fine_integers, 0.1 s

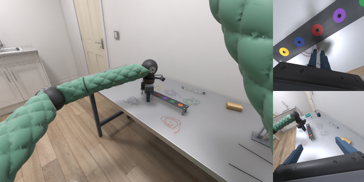R 514 -493 238, 75 51 -42, 53 -84 -9, 110. L 777 -70 24, 1 -1 -100, -100 0 -1, 13. Camera 153 -1 438, 87 1 -49, 1 -100 0
51364,-49303,23764,-23041,-5870,-14196,11000,77721,-7011,2370,-22225,22190,-148,1269

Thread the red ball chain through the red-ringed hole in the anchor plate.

51321,-49252,23854,-23041,-5883,-14214,11000,77737,-6989,1407,-22226,22193,66,1270
